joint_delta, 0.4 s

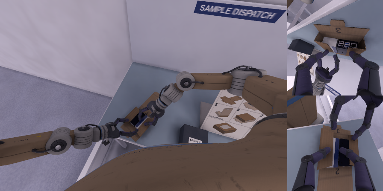R joints 49 39 -81 103 -50 -7 101, 283 -86 56, -8 61 -79, 82 49 30, 23, tips 0 -20 146, 0 20 147. L joints 53 30 -110 104 -2 -15 -19, 278 -17 61, 15 -79 -60, 88 38 -28, 71, tips 0 46 146, 0 -41 147. Torso joints 638. Base. Head -18 57. Camera 80 -22 644, 52 -17 -84, -31 -95 0

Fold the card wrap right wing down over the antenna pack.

R495503500499508498491499t500500500i500500500 L411466461522708323289506t500505500i500500500 T499 B500500500 E501500
